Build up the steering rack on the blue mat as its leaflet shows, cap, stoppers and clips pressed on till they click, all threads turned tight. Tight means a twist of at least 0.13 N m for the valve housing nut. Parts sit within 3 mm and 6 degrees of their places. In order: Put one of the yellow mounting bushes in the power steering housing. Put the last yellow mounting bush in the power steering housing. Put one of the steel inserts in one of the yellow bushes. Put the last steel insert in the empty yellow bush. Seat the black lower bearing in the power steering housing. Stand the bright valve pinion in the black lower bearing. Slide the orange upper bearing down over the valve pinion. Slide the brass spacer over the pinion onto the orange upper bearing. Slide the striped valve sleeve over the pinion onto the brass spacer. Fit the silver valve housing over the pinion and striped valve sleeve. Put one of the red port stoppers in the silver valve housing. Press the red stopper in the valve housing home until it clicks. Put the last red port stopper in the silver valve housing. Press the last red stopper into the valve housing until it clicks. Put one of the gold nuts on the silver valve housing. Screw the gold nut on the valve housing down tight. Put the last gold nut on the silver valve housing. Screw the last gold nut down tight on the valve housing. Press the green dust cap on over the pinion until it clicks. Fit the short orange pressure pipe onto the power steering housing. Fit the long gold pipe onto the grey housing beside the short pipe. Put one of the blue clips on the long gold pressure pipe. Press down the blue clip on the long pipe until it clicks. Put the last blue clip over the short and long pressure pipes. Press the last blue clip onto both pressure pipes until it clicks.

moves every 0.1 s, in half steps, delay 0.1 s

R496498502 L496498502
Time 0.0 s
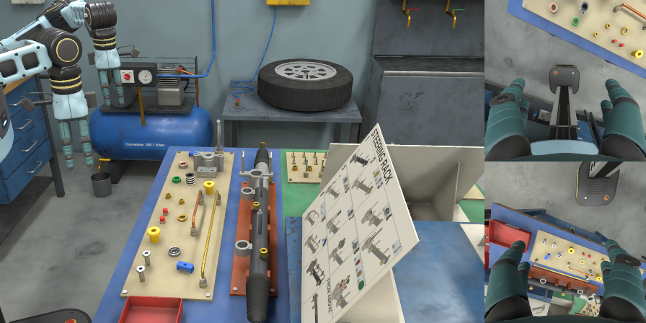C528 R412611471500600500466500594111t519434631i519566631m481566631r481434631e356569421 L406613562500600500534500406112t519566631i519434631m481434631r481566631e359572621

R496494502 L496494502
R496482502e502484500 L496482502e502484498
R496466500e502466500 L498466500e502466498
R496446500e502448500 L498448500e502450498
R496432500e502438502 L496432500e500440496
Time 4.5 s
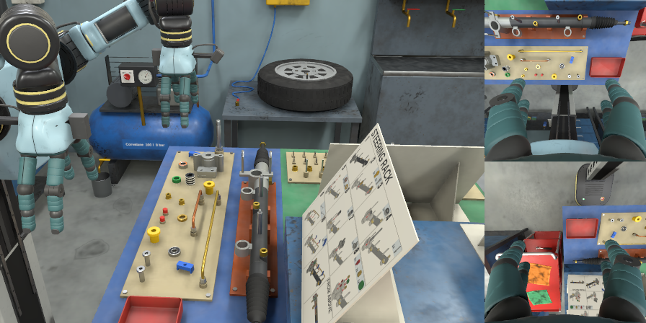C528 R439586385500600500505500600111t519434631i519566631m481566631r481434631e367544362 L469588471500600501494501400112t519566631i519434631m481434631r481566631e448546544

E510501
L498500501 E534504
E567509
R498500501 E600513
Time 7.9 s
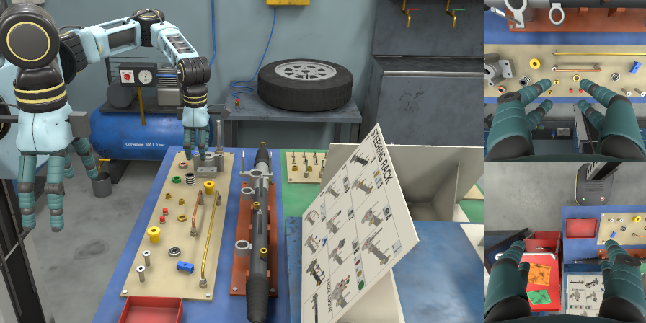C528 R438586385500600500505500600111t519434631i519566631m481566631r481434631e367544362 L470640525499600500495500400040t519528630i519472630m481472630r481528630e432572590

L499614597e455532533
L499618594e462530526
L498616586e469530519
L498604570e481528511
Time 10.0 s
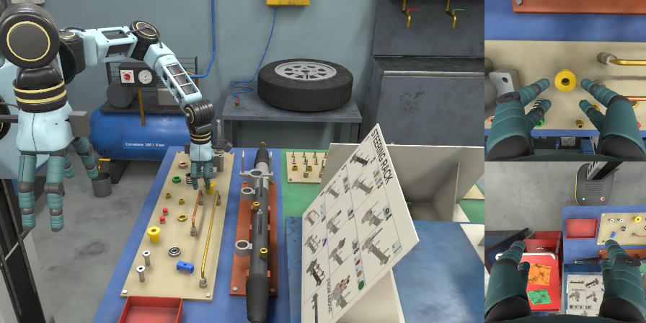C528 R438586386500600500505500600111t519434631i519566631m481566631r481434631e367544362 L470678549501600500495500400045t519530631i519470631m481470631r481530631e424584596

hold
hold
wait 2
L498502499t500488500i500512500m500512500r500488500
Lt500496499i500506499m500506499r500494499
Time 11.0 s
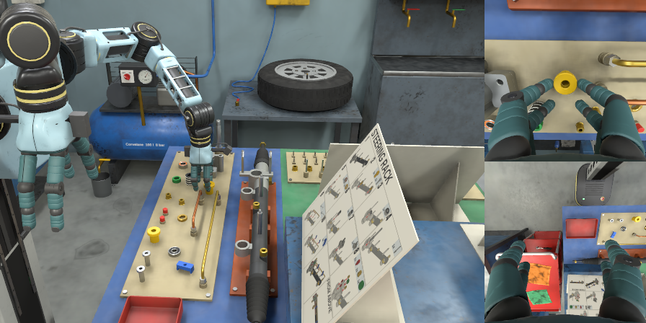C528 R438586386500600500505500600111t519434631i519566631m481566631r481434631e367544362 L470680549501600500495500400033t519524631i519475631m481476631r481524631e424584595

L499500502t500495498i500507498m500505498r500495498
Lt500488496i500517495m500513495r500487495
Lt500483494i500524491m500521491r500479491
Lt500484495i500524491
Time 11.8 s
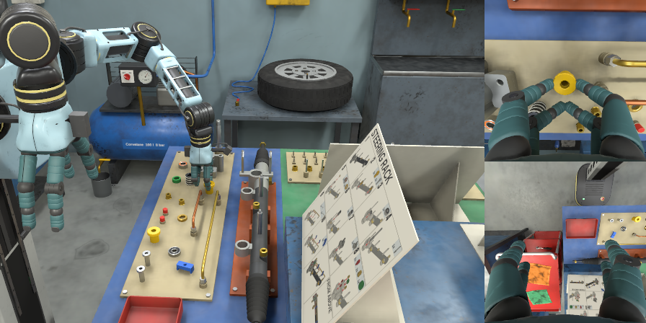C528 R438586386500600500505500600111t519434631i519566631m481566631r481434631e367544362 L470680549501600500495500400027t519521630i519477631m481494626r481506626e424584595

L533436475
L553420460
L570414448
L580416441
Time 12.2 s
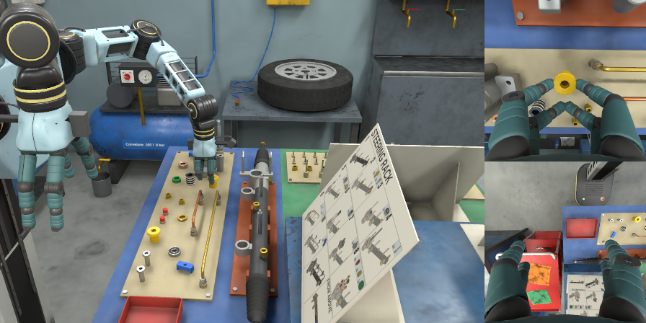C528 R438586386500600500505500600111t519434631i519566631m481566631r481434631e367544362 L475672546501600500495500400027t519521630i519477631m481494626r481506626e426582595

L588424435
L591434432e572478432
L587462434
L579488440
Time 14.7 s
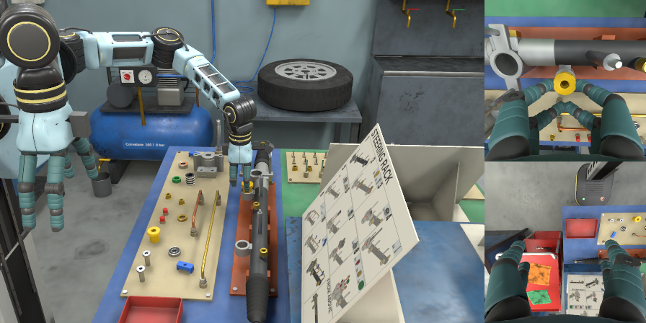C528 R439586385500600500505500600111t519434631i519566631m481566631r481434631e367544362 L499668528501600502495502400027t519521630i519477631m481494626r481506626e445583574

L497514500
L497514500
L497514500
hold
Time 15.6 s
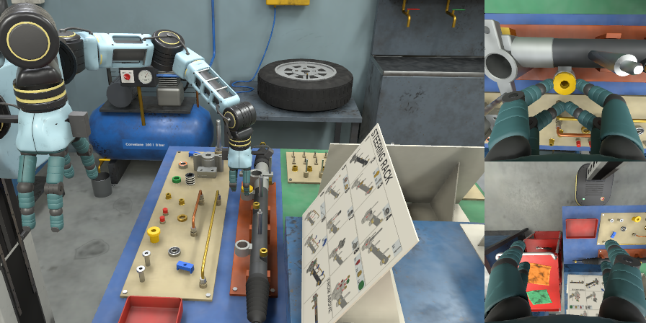C528 R438586385500600500505500600111t519434631i519566631m481566631r481434631e367544362 L499671528501600502496502400028t519521630i519477631m481494626r481506626e446585573

L498458499t500503500i500497500m500497500r500503500
L488452493t500505500i500496500m500495500r500505500
L471456485t500510500i500491500m500483503r500517503
L442472466t500507500i500493500m500482504r500518504
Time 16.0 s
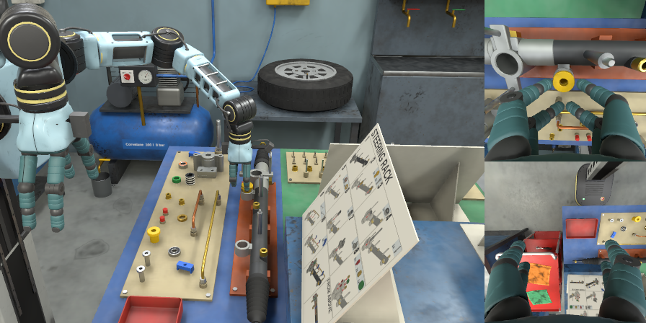C528 R439586385500600500505500600111t519434631i519566631m481566631r481434631e367544362 L499665527501600502495502400035t519525631i519473631m481490626r481510626e445583574

L416484451t500504500i500498500m500484504r500516504e494486511
L396498437499500502500m500490502r500510502e495486509
L385506433m500494501r500506501e500496500
L381512430e503500497
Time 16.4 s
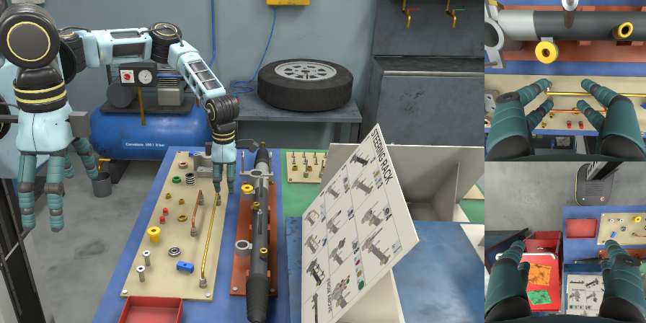C528 R438586385500600500505500600111t519434631i519566631m481566631r481434631e367544362 L487663520502600502495502400045t519530631i519469631m481473631r481527631e444580576

L378516428497500503500
L378518428
L378520428
L380522429
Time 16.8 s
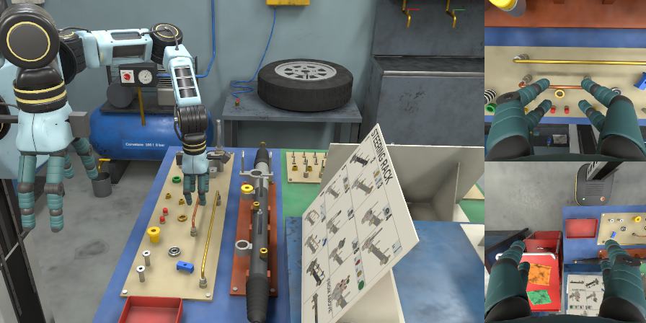C528 R438586385500600500505500600111t519434631i519566631m481566631r481434631e367544362 L468666508501600502495502400045t519530631i519470631m481471631r481529631e445581575

L380524429
L381526430497500500500
L387528433
L404528444496500502500
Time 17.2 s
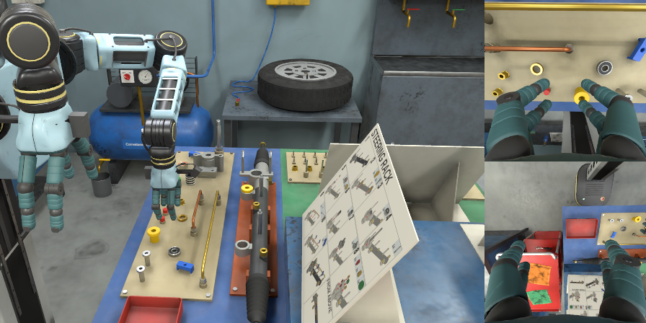C528 R438586385500600500505500600111t519434631i519566631m481566631r481434631e367544362 L452669498501600501495501400045t519530631i519470631m481471631r481529631e448585568

L426526458
L453518475
L476510488e505506481
hold
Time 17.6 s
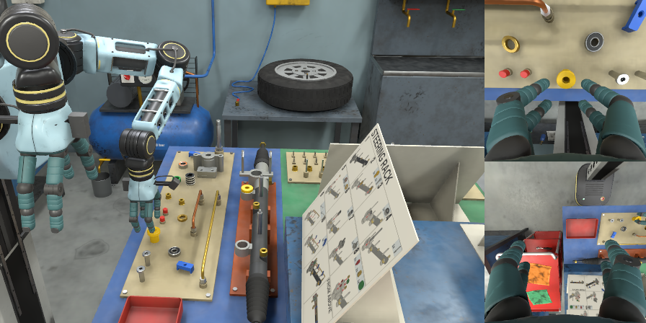C528 R438586385500600500505500600111t519434631i519566631m481566631r481434631e367544362 L440673491500600500495500400045t519530631i519470631m481471631r481529631e451590561

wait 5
L497500503
hold
hold
L496514505501502498500
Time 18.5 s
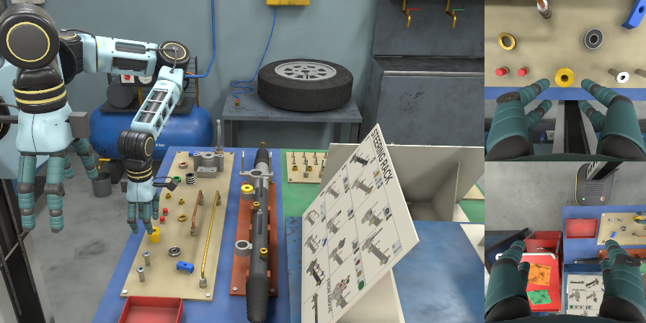C528 R438586385500600500505500600111t519434631i519566631m481566631r481434631e367544362 L439674490500600500495500400045t519530631i519470631m481471631r481529631e451590560

L497526507
L496534505
L496532505
L497522503
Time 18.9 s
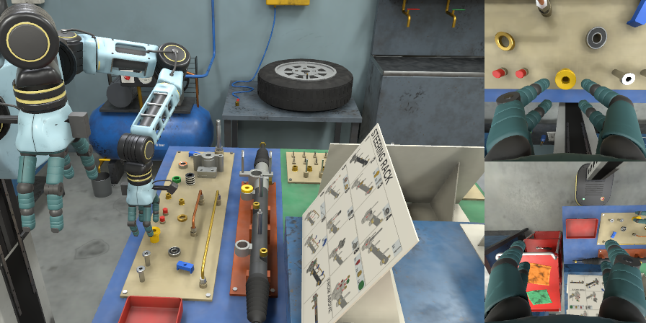C528 R438586385500600500505500600111t519434631i519566631m481566631r481434631e367544362 L438677490500600500495501400045t519530631i519470631m481471631r481529631e451591559

hold
hold
hold
hold
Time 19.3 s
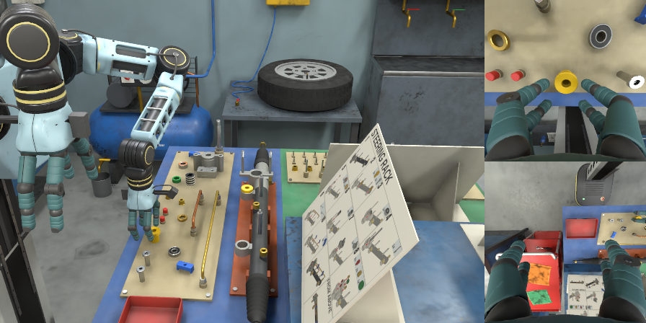C528 R438586385500600500505500600111t519434631i519566631m481566631r481434631e367544362 L438680491500600500495500400045t519530631i519470631m481471631r481529631e451593559

L499502502t500489500i500512500m500511500r500489500
hold
Lt500497500i500502500m500501500r500499500
Lt500497499i500507498m500507498r500493498
Lt500491497i500516494m500514495r500486495
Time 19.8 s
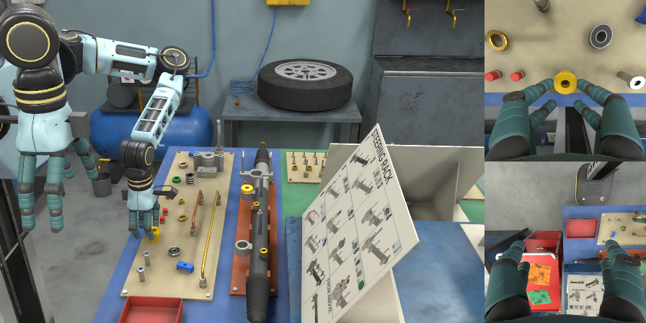C528 R438586385500600500505500600111t519434631i519566631m481566631r481434631e367544362 L438680491500600500495500400031t519523631i519476632m481479631r481521631e451593559

Lt500486495i500523491m500522492r500478492
Li500521492m500517493r500483493
Lt500484495i500523492m500512495r500488495
Lm500506498r500494498
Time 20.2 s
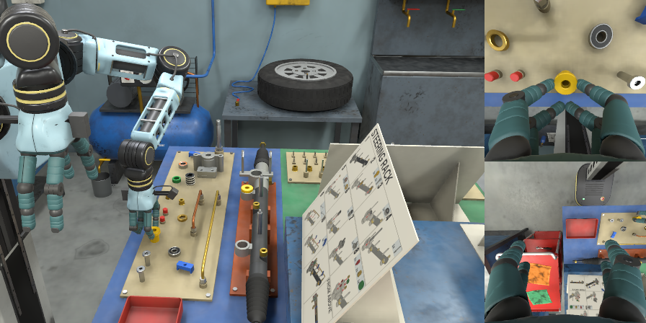C528 R438586385500600500505500600111t519434631i519566631m481566631r481434631e367544362 L438680491500600500495500400028t519522630i519478630m481494625r481506625e451593559

hold
Lt500486496i500524491
L499494502
L506474499
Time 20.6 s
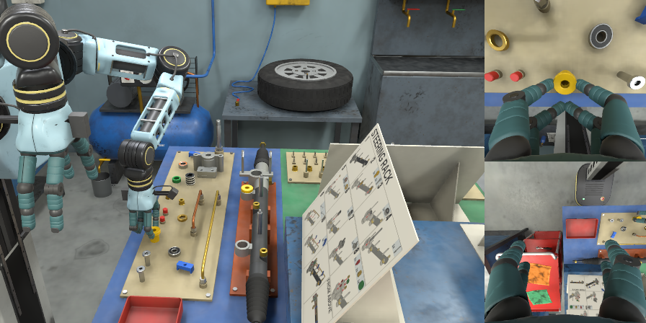C528 R438586385500600500505500600111t519434631i519566631m481566631r481434631e367544362 L438680490500600500495500400027t519521630i519478631m481494626r481506626e451593559

L517452495
L547434484
L577428472
L604434460
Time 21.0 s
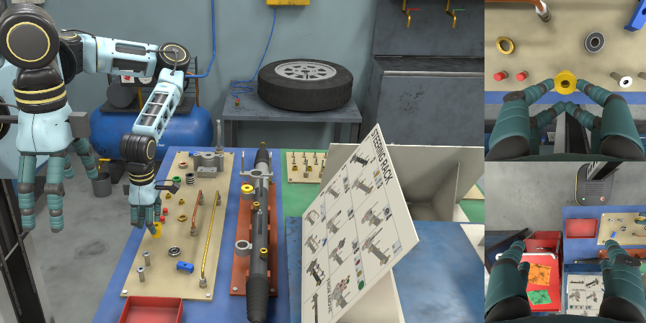C528 R438586385500600500505500600111t519434631i519566631m481566631r481434631e367544362 L441674490500600500495500400027t519521630i519478631m481494626r481506626e451590559

L617444453
L627456448
L631466449
L632474447
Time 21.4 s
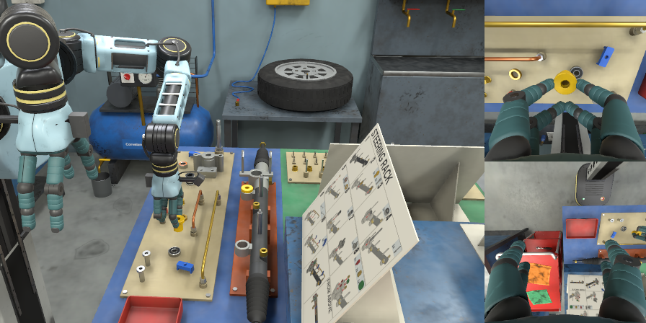C528 R438586385500600500505500600111t519434631i519566631m481566631r481434631e367544362 L458665483500600501495501400027t519521630i519478631m481494626r481506626e453585555

L634480448
L634488448
L630494450
L611502458
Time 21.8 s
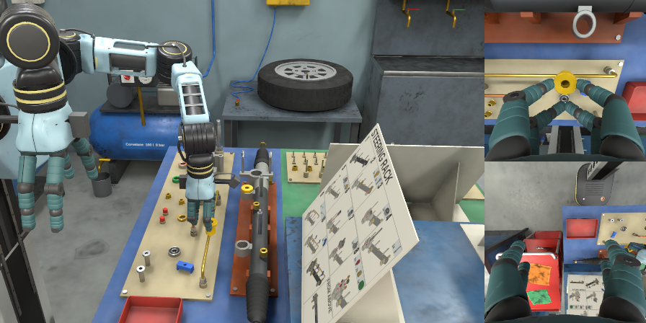C528 R438586385500600500505500600111t519434631i519566631m481566631r481434631e367544362 L479662474499600501495501400027t519521630i519478631m481494626r481506626e455586543

L585506468
L551508482
hold
L508502499
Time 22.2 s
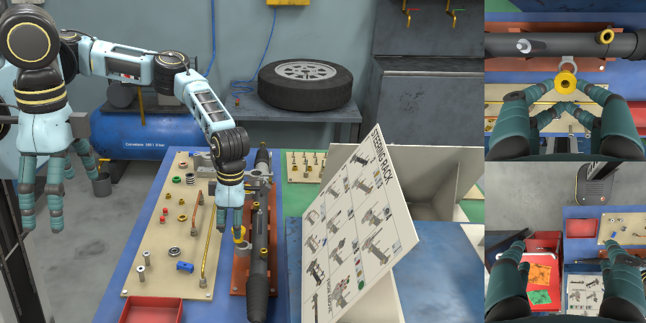C528 R439586385500600500505500600111t519434631i519566631m481566631r481434631e367544362 L495662468499600501495501400027t519521630i519478631m481494626r481506626e455588530

hold
hold
hold
L499500502
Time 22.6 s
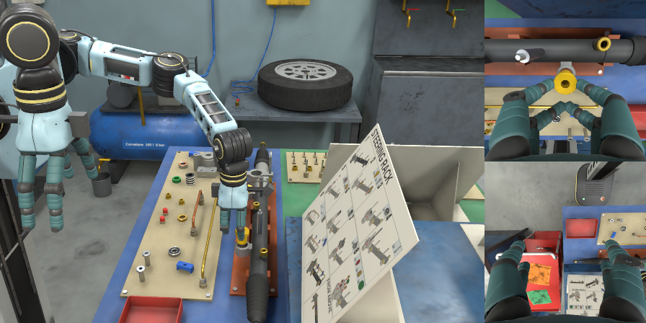C528 R438586385500600500505500600111t519434631i519566631m481566631r481434631e367544362 L496663468500600500495500400027t519521630i519478631m481494626r481506626e454588529

L499500502
L500502500
L499504502
L499508502
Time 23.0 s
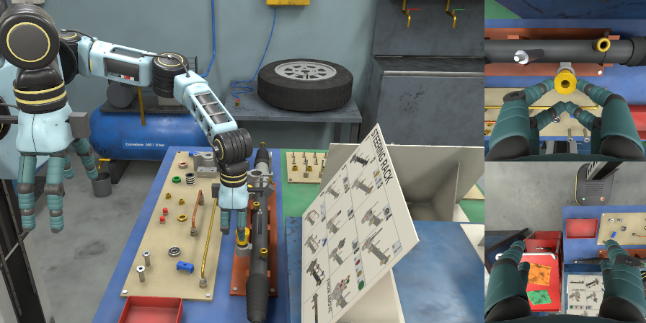C528 R438586385500600500505500600111t519434631i519566631m481566631r481434631e367544362 L496663467500600500495500400027t519521630i519478631m481494626r481506626e454589529

L497512503
L497514503
L497516503
L499514502
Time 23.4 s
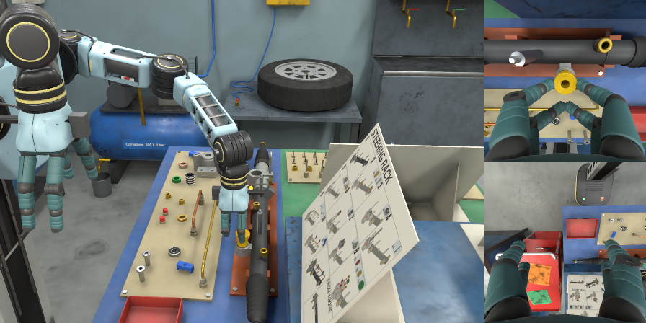C528 R438586385500600500505500600111t519434631i519566631m481566631r481434631e367544362 L496664467500600500495500400027t519521630i519478631m481494626r481506626e454590528

L499516502
L499514502
L497514503
L496514502
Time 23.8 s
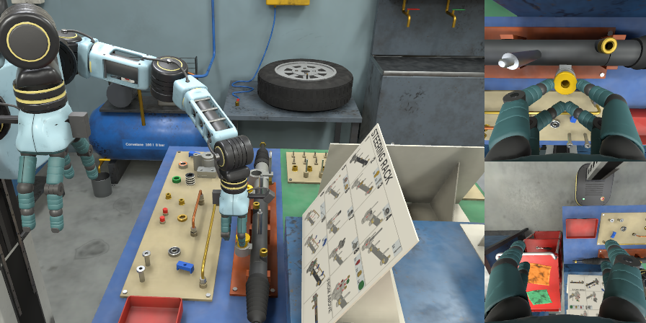C528 R438586385500600500505500600111t519434631i519566631m481566631r481434631e367544362 L496667467500600500495500400027t519521630i519478631m481494626r481506626e454591528

L496514502
L496516502
L497514503
L499510502
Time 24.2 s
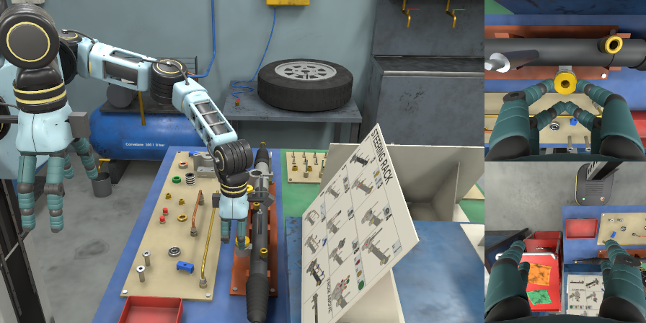C528 R438586385500600500505500600111t519434631i519566631m481566631r481434631e367544362 L496670467500600500495500400027t519521630i519478631m481494626r481506626e453592527

hold
hold
hold
hold
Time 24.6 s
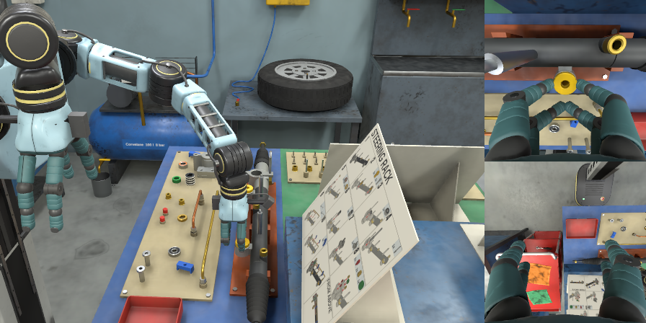C528 R438586385500600500505500600111t519434631i519566631m481566631r481434631e367544362 L496671467501600500495501400027t519521630i519478631m481494626r481506626e453593527

L499498502t500489497i500518494m500505498r500495498
L499492502t500496499i500506498m500502499r500498499
L499476502t500501500i500499500m500499500r500501500
L496458502t500503500i500497500m500497500r500503500
L484450500t500505500i500496500m500495500r500505500
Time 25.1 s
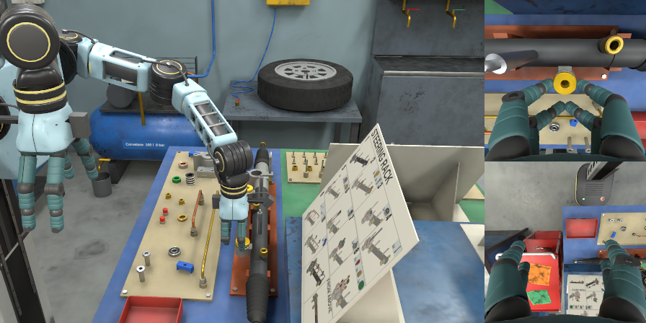C528 R439586385500600500505500600111t519434631i519566631m481566631r481434631e367544362 L496669467500600500495500400031t519523630i519476631m481493626r481507626e453592527

L465456495t500507500i500495500m500486503r500514503
L436470487t500504501i500498500m500485504r500515504
L407486479t500500501m500486504r500514504
L383498473m500491502
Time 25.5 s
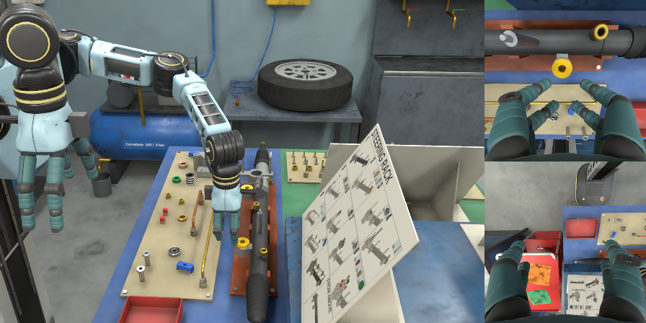C528 R438586385500600500505500600111t519434631i519566631m481566631r481434631e367544362 L491663466501600500495500400041t519529631i519472631m481481629r481519629e455588530

L369508472r500505501e502492507
L364514471m500497501r500503501
L363518469
L363522469
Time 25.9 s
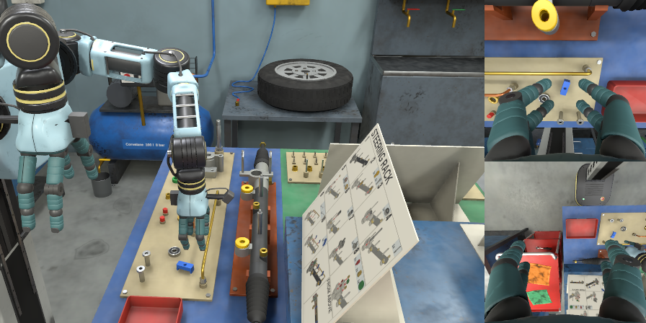C528 R438586385500600500505500600111t519434631i519566631m481566631r481434631e367544362 L474664461501600500495500400038t519527631i519472631m481474631r481526631e455587533

L363524469r500501500
L364528471
L373530473
L392530478499500502500
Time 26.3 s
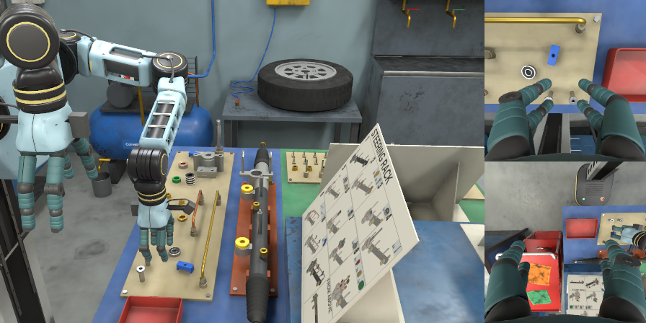C528 R438586385500600500505500600111t519434631i519566631m481566631r481434631e367544362 L451668456501600501495501400038t519527631i519472631m481473631r481527631e454589529

L419528483
L448520491
hold
hold
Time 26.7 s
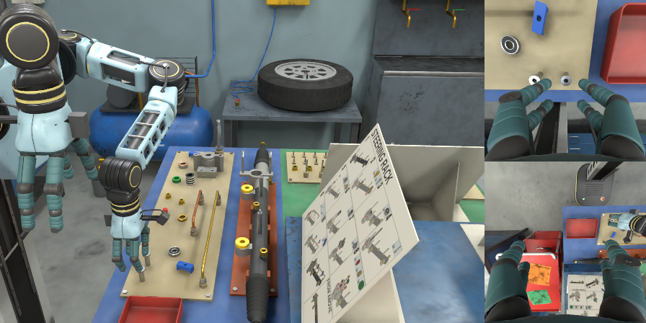C528 R438586385500600500505500600111t519434631i519566631m481566631r481434631e367544362 L439672453501600500495500400038t519527631i519472631m481473631r481527631e453592524

L494500501
hold
hold
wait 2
L497512503
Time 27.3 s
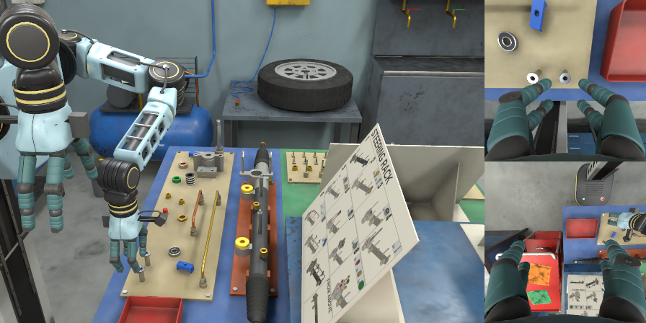C528 R438586385500600500505500600111t519434631i519566631m481566631r481434631e367544362 L438673453500600500495500400038t519527631i519472631m481473631r481527631e453592523

L497526503499498502500
L497534503
L497532503
L497522503
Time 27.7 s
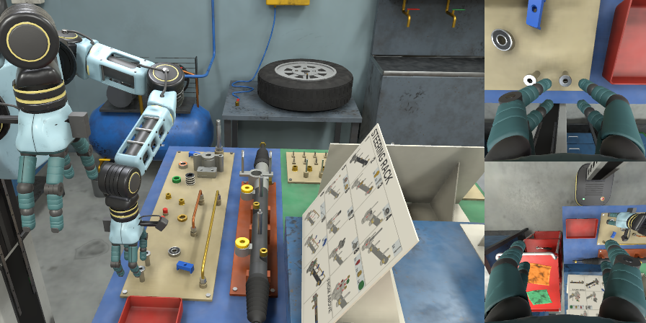C528 R438586385500600500505500600111t519434631i519566631m481566631r481434631e367544362 L438676453500600500495500400038t519527631i519473631m481473631r481527631e452594523

hold
hold
hold
hold
L499500502t500488500i500512500m500512500r500488500
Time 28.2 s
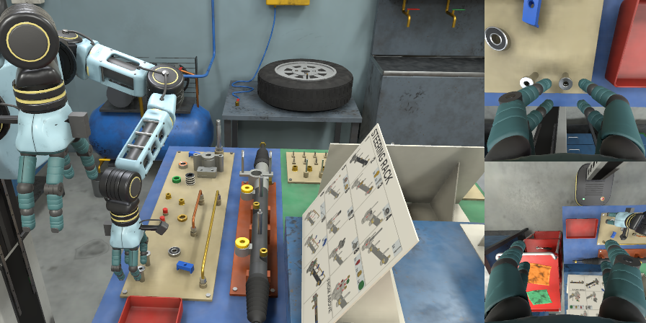C528 R438586385500600500505500600111t519434631i519566631m481566631r481434631e367544362 L438679453500600500496500400038t519527631i519473631m481473631r481527631e452595523

hold
Lt500487500i500512500m500513500r500488500
L499500502t500494500i500506500m500506500r500494500
Lt500499500i500501500m500505500r500495500
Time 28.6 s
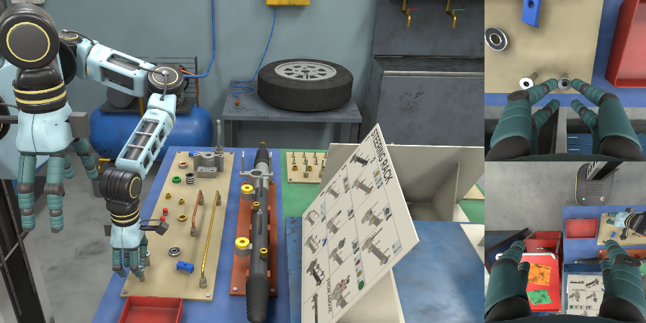C528 R438586385500600500505500600111t519434631i519566631m481566631r481434631e367544362 L438679453500600500496500400017t519515632i519482632m481485631r481516631e452596523

Lt500494497i500509496m500506497r500494497
Lt500489495i500516493m500513494r500488494
Lt500486493i500521490m500517491r500484491
Lt500487494m500513493r500487494
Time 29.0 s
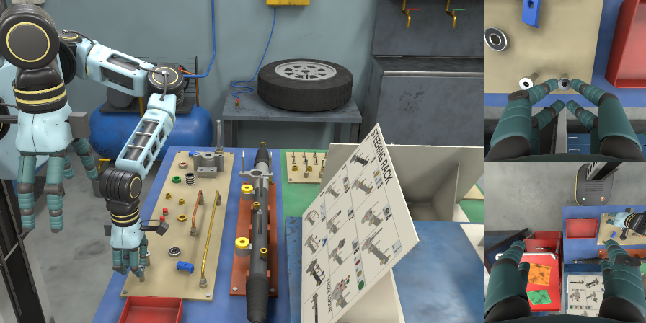C528 R438586385500600500505500600111t519434631i519566631m481566631r481434631e367544362 L438679453500600500496500400015t519514631i519483631m481491629r481510629e452596523

Lt500487495i500521491m500510495
L497498503
L497492503
L497476503
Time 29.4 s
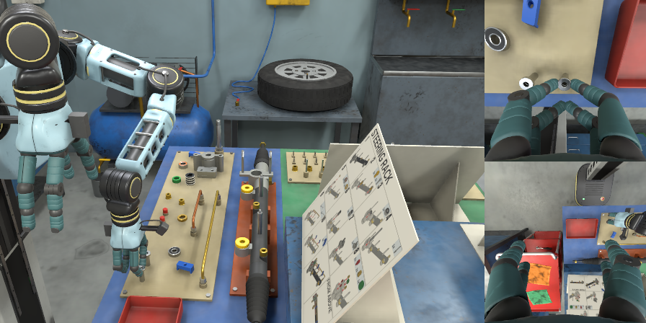C528 R438586385500600500505500600111t519434631i519566631m481566631r481434631e367544362 L438679453500600500496500400014t518514631i519484631m481495628r481506628e452596523

L500458503
L507440503
L521430509
L552430516
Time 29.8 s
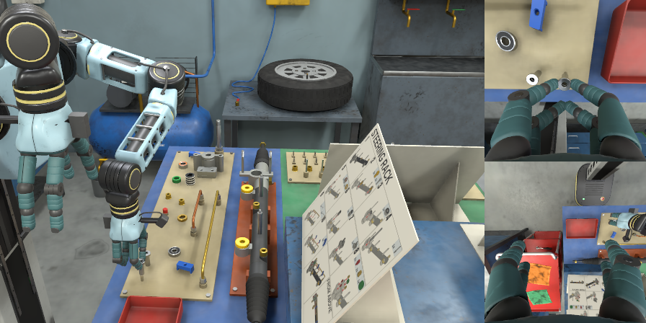C528 R438586385500600500505500600111t519434631i519566631m481566631r481434631e367544362 L438672453500600499496499400014t518514631i519484631m481495628r481506628e453593524

L584438524
L610450529
L625460533
L631470536
